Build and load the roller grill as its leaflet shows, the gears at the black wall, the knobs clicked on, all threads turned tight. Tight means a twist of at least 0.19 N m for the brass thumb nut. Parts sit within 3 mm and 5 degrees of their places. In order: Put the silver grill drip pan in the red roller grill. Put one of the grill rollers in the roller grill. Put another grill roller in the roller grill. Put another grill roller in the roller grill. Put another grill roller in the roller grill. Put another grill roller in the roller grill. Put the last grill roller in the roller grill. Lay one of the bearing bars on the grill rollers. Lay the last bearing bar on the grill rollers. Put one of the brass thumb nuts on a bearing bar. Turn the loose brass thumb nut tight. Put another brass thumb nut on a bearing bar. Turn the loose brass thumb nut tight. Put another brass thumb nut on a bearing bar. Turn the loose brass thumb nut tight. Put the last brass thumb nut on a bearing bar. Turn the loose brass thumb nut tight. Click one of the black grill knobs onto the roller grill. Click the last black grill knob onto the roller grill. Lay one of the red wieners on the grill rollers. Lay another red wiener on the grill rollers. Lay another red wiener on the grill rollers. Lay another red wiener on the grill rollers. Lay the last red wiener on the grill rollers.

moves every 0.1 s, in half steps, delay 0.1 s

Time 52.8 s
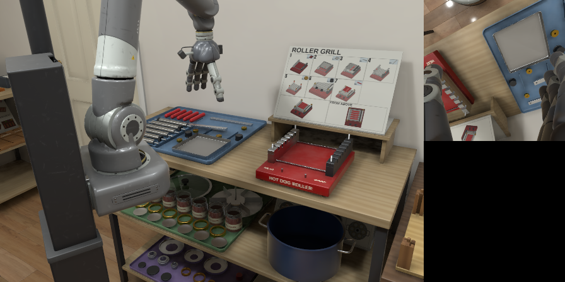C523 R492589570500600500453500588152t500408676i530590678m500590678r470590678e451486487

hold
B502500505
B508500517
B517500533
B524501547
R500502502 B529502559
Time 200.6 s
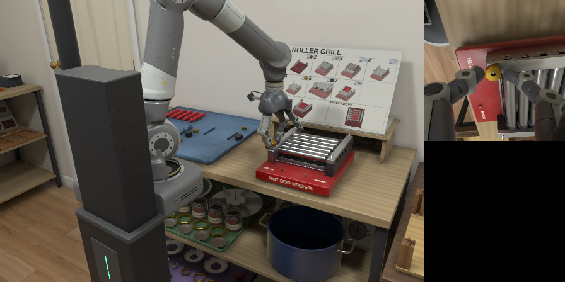C523 R547627540500600500555500583030t500473676i530624657m500525678r470624657e474505499

R500500500500406500500
R500500498500406500500
R498500500500404500500
R498500500500404500500
R500500500500406500500
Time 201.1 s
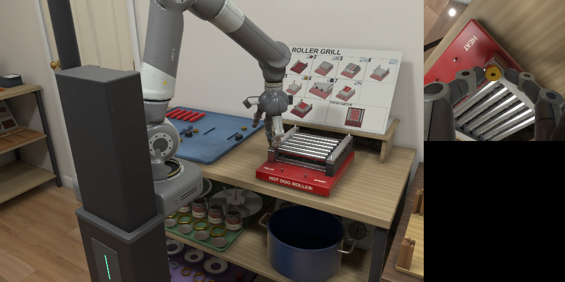C523 R546627541500600500476500597030t500473676i530624657m500525678r470624657e474505499

R500500500500406500500
R500500500498406500500
R500500498498424500500
R500500500500462500500
R500500500
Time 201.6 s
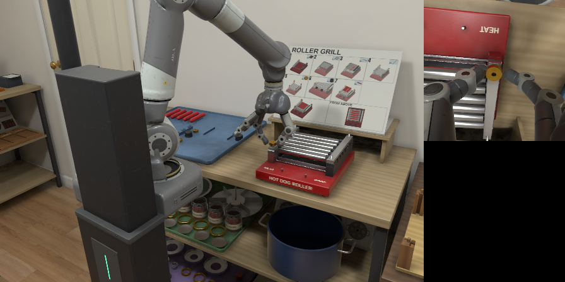C523 R546627540500600500414500550030t500473676i530624657m500525678r470624657e474505498

hold
hold
R500500500500502500500t500505500m500495500
R500500500500506500500
R500500500500518500500
R500500500500532500500t500506498i500498502m500492497r500499501
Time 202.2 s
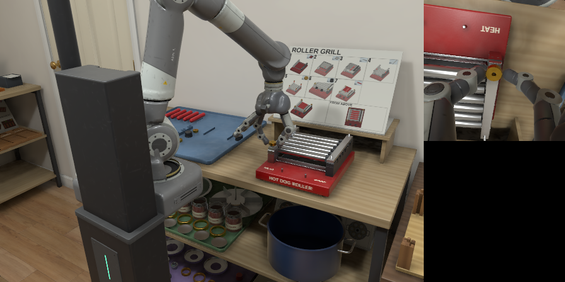C523 R546627540500600500414500551024t500475676i530624657m500522678r470624657e474505498

R498500500500558500500t500511495i500493506m500483493r500495504
R498500500500582500500t500514494i500493506m500480491r500491508
R500500500500594500500t500513495i500492506m500482493
R500498500500596500500t500515494i500492506m500479491r500492506
R498498500500596500500t500518493i500492506m500475489r500492506
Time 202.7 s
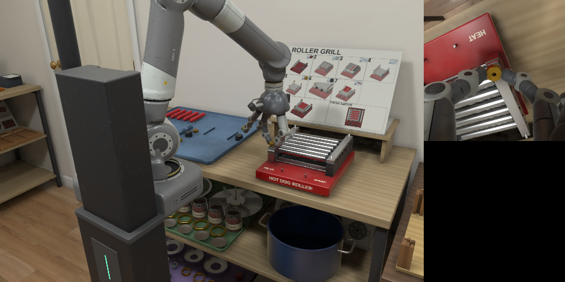C523 R547627540500600499468501595020t500477675i530616664m500520677r470616664e474505499

R498498500500594500500i500492505r500492506
R500498502502594500500t500519493i500492505m500474489r500492505
R500498502502596500500i500492505r500496502
R498498502500596500500t500518493i500492505m500476490
R498498502500596500500i500492505r500497502
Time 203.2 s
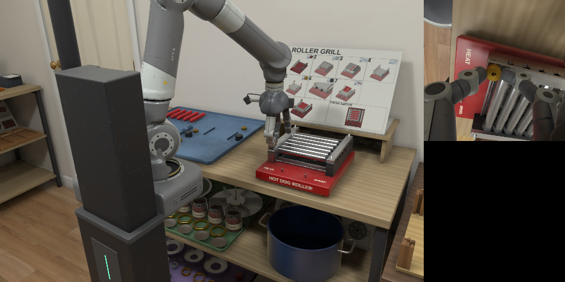C523 R547627540500600500547500588019t500477675i530606671m500519677r470606671e474505500

R500498502500594500500t500517494i500494503m500477491r500494503
R500498502500594500500
R500498502500594500500
R500498502500596498500t500516494i500498500m500479491r500496502
R500498502500596498500i500498501m500480492r500496502
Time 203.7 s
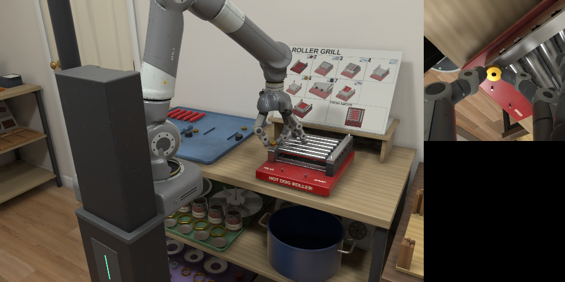C523 R547627540499600500599501516020t500477675i530597675m500519677r470600674e474505500

R500498502500594500500t500515494i500498501m500481492
R502498502502594500500t500514495m500481493
R502498502502596500500r500498500
R502498502500596498500
R502498502500594498500m500482493r500499500
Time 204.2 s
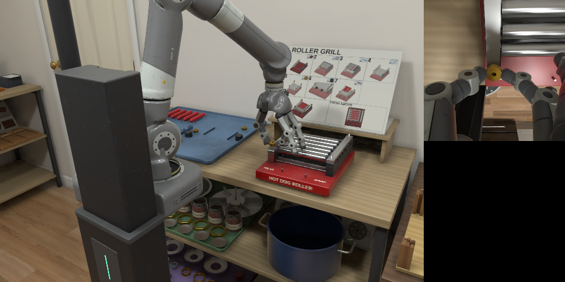C523 R546627540500600500573500431020t500477675i530595676m500520677r470596676e473505501

R502498502500594500500t500513495
R502498500500596500500
R502498500500596500500m500483493
R502498500500594498500
R502498500500594498500
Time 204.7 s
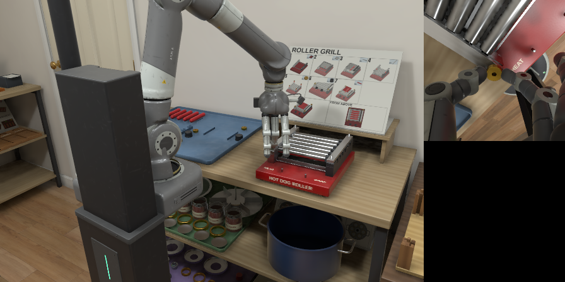C523 R546627540499600500489500401020t500477675i530595676m500520677r470595676e473505501

R502498500500594500500
R502498500500596500500
R502498500500596500500
R500498498500582498500
R500498498500546498500
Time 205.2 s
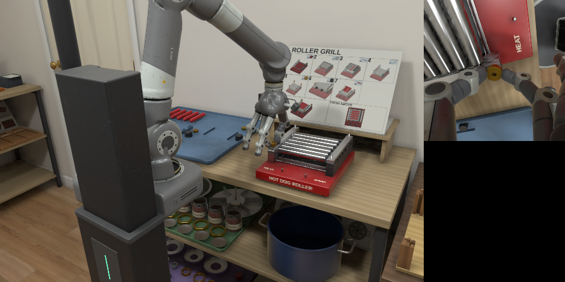C523 R546627540499600500415499448020t500477675i530595676m500520677r470595676e473505502

R500498498500514500500
hold
hold
R500498498500496500500t500509497m500488496
R500498498500492500500t500502499m500497499
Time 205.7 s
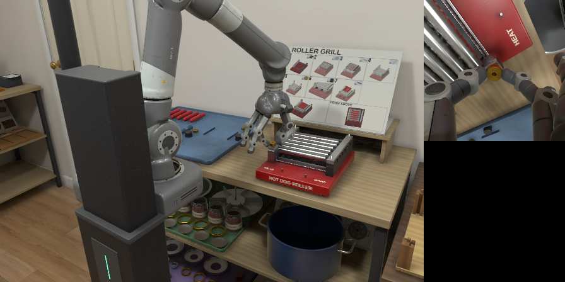C523 R546627540500600500406500467020t500477675i530595676m500520677r470595676e472505502

R500498498500484500500t500499500m500501500
R500498498500470500500t500498500m500502500
R502498498500442500500t500498500m500502500
R502498498500416500500m500502500
R500500500500406500500t500499500
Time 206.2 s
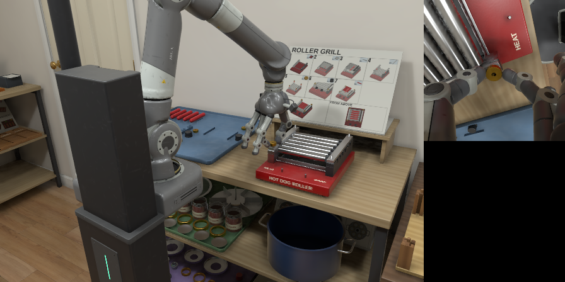C523 R546627540500600500418500443025t500474676i530595676m500522678r470595676e472505502

R500500500500404500500t500499500i500514492m500502500r500514493
R500500500500404500500t500499500i500520488r500517491
R500500500500404500500i500521487r500517490
R502500500500404502500t500499500i500515489m500501500r500516489
R502500500500406502500i500511492r500514490
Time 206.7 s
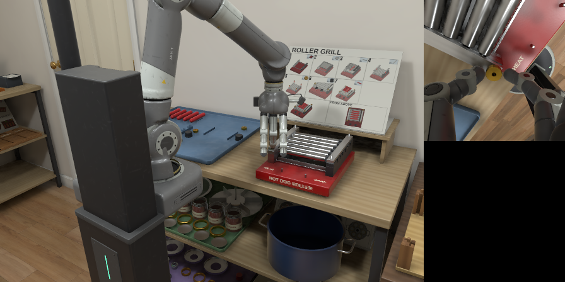C523 R546627540500600499495499400028t500473676i530612667m500525678r470610668e472505501

R500500502500406500500i500508494r500510492
R500500500500406500500i500505496r500505496
R500500500500404500500r500502498
R502500500500404502500r500504496
R500500500500406502500i500502498r500503497
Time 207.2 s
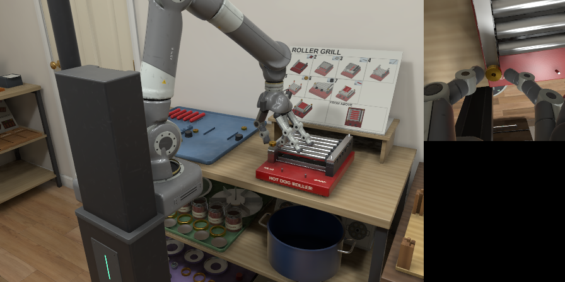C523 R547627540500600499582500443030t500472676i530623659m500525678r470622659e473505501

R500500502500406500500r500504497
R500500502500404500500
R500498500500406500500r500502498
R500500500500406502500
R498500500500404502500
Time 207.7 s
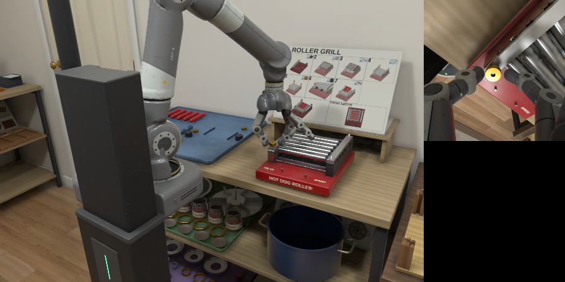C523 R547627540500600500598500521030t500472676i530622659m500525678r470625657e473505501

R500500500500406500500e504500491
R500500500500406500500
R500500500500406500500
R498500502500404500500
R498500500500404500500
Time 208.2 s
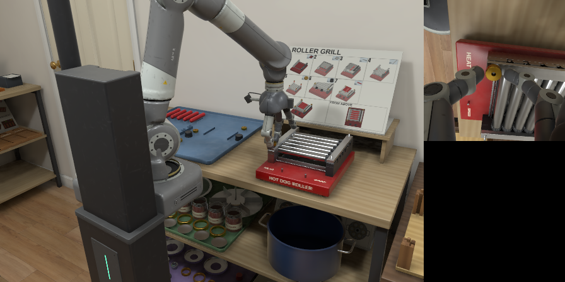C523 R547627540500600500543500590030t500472676i530622659m500525678r470625657e474505499

R500500498500406500500
R500500500500406500500
R500500500500406500500
R500500500500406500500
R500500500500404500500
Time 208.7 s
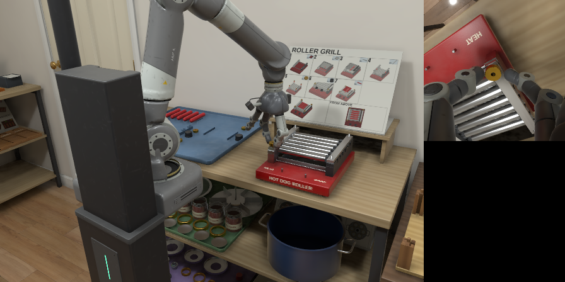C523 R546627540500600500454500589030t500472676i530622659m500525678r470624657e474505499

R498500500500416500500
R500500498500454500500
hold
R500500500
hold
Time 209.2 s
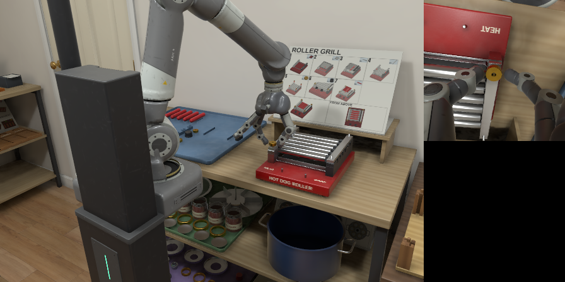C523 R546627540500600500413500549030t500472676i530622659m500525678r470624657e474505498

Rt500505500m500495500
R500498500500502500500
R500500500500508500500t500505500
R500500500500520500500t500503499i500502498m500495498r500499501
R500500502500536500500t500509496i500498501m500486494r500494505
R500500502500564500500t500514494i500494505m500479491r500493506
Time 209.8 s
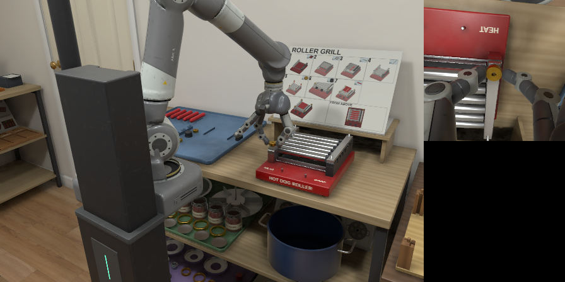C523 R546627540500600500417500556022t500475676i530622659m500521678r470624657e474505498

R500500500500586500500t500514494i500492506r500492506
R500498500500594500500t500516494i500494505m500478491r500492506
R500498500500594500500t500516493i500496503m500477490r500492506
R500498500500594500500t500518493i500498501m500475489r500492505
R500498500500594500500i500498501m500476490r500492505
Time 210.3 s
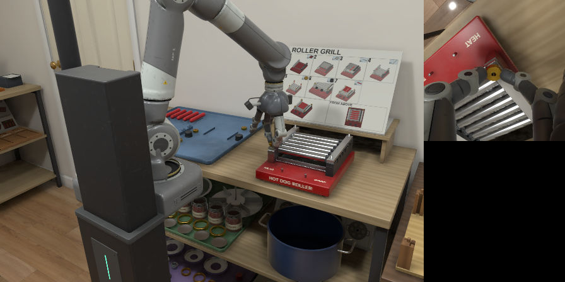C523 R547627540500600500480500598018t500477675i530610669m500518676r470613666e474505499

R500498500500596500500r500492505
R498498502500596500500i500496502r500492505
R500498502500596500500i500495503m500477490r500492505
R500498502500594500500t500517494i500494503m500478491r500493503
R500498502500594500500i500495503r500496502
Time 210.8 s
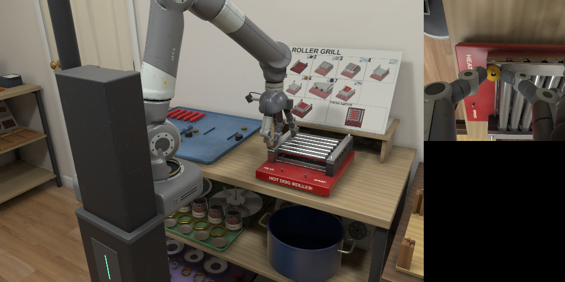C523 R547627540500600500566500575018t500477675i530605671m500518676r470601673e474505500

R498498502500594500500t500516494i500496502m500479491r500497501
R500498502500596500500i500496502m500480492r500497501
R500498502500596500500
R500498502500596500500t500515494i500497501
R500498502500594498500
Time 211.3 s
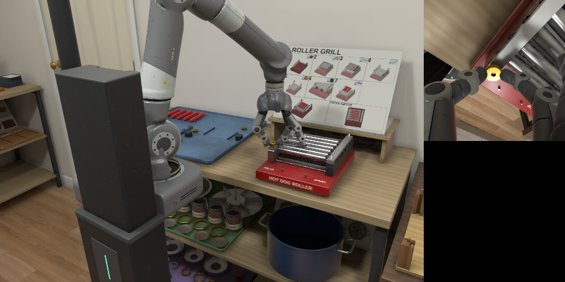C523 R547627540499600500600501494018t500477675i530599675m500518677r470595676e474505501

R500498502500594498500i500497501m500481493
R500498502500596500500t500515495i500497501
R500498502500596500500t500514495
R500498502500594498500
R500498502500594498500t500513495m500482493
